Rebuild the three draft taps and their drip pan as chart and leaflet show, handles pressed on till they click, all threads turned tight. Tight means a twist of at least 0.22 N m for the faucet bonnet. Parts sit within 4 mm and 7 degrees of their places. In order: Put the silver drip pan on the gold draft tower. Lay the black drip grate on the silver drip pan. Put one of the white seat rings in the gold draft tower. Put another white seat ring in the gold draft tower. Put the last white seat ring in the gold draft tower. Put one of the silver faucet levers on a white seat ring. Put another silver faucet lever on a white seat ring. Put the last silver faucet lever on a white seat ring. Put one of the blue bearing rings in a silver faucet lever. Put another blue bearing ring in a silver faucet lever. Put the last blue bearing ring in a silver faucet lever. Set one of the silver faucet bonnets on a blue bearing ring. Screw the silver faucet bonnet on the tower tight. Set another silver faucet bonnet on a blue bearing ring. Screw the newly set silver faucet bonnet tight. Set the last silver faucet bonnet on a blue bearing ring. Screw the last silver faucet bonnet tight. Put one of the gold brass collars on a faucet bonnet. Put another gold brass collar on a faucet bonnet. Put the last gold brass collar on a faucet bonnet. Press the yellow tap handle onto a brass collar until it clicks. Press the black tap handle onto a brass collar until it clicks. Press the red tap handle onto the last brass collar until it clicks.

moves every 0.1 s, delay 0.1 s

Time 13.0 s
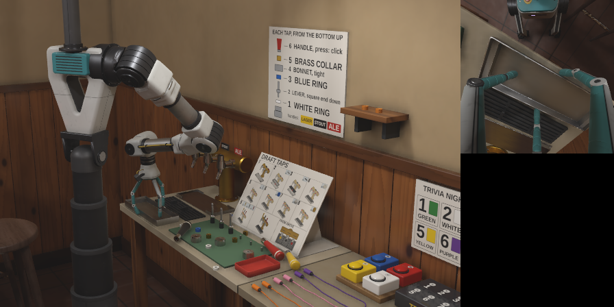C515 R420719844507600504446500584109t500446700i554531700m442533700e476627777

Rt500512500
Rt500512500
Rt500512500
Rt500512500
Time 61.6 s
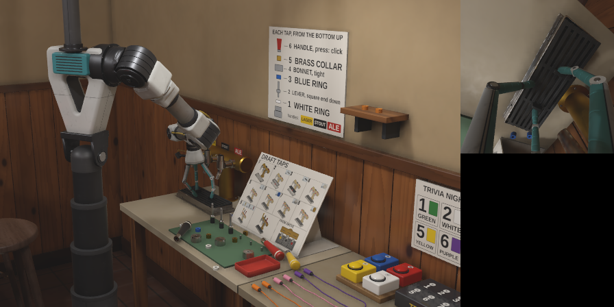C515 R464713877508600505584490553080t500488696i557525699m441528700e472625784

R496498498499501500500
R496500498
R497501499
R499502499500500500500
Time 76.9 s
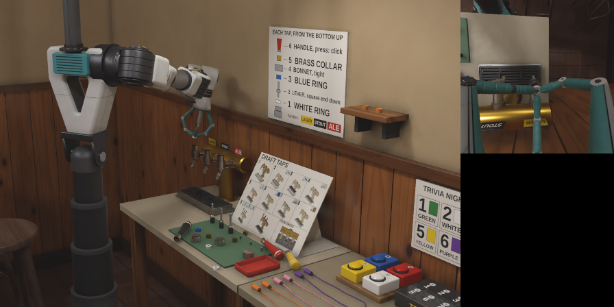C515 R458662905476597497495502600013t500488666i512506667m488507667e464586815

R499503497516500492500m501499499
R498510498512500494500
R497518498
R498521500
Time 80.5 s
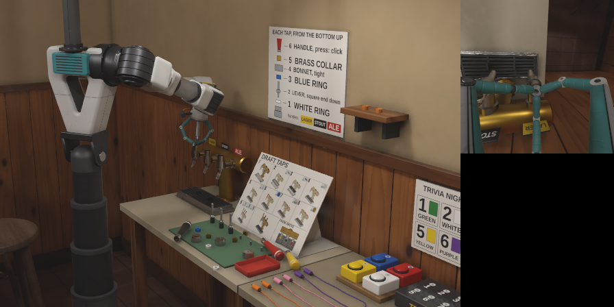C515 R459671906486598515495484599014t500487666i512505666m488506668e476598803

Rt500496501i503502500m497502500
Rt500493501i504503500m495503500
Rt500492502m497503500
Rt500491503i502502501
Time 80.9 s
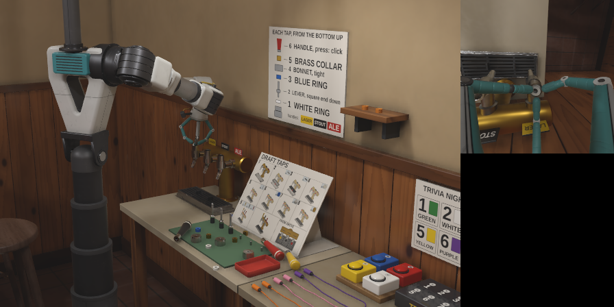C515 R459671907486598515495484599023t500483665i516508667m483508668e475598803

Rt500492503m500502500
R499490497t500500501m500501500
R499472493500499499500t500503500
R501467479500497499500t500502499i502502500m498501500
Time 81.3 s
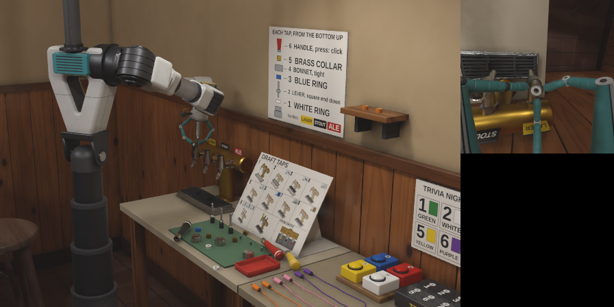C515 R460670906486598515495484599029t500476668i517510667m483510668e476598803

R503480459500493498500
R506497441499491498500i502501500
R507508432498489498500
R507510431498489498500e537510447
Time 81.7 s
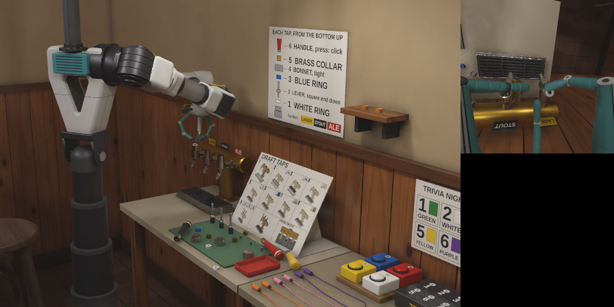C515 R461664892488598514487484598032t500478667i519511668m481511668e486599793

R506512431498488498500
R506514431498488498500
R506517431498488498500
R506519432498489498500
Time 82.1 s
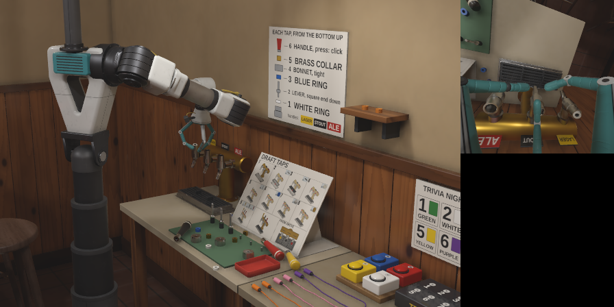C515 R464669868489599512473486595032t500477667i519511668m481511668e498603774

R506521434498489498500
R506523435498489498500
R506525435498488498500
R506526435498488497500
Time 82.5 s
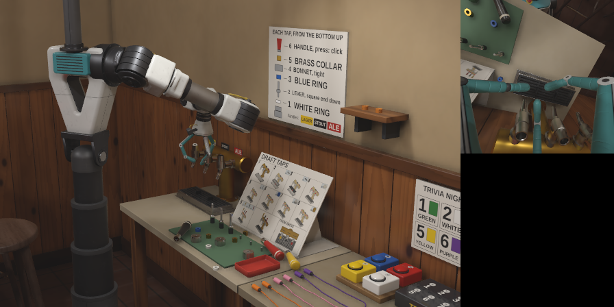C515 R467677845490599509460488591032t500477667i519511668m481511668e505604755

R506526435498489497500
R506526436498489497500
R506526436498489498500e510485449
R506527435499489498500e508482450
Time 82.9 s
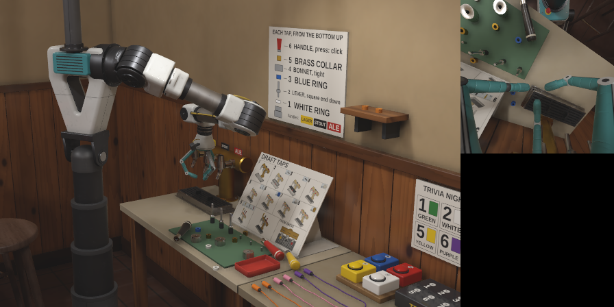C515 R469686823492600506448491585032t500477667i519511668m481511668e509602737

R506527435499489498500
R505527435499489498500
R505526436499488498500
R505526435499488497500
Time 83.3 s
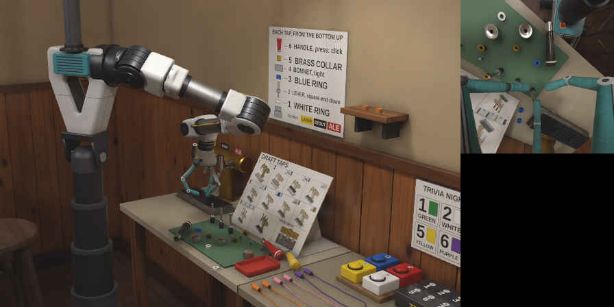C515 R472696800494600503437494577032t500477667i519511668m481511668e512596720

R506526435499489497500
R506526435499489497500
R506527435498489498500
R506527435498489498500
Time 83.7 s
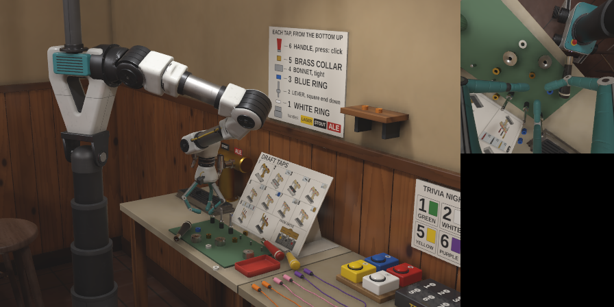C515 R475706778497600502427497568032t500477667i519511668m481511668e511589706

R506527436499489497500
R504521447499491498500
R501512467500494499500
R500504486
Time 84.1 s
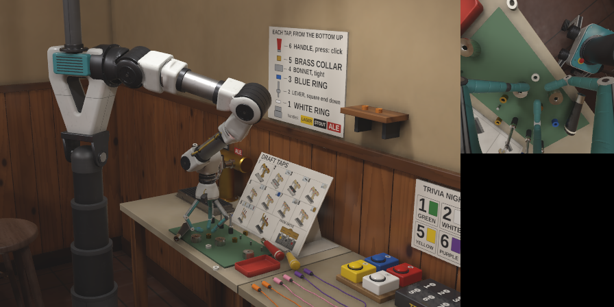C515 R477714758500600500419500559032t500477667i519511668m481511668e510583698

hold
hold
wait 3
R500499501
hold
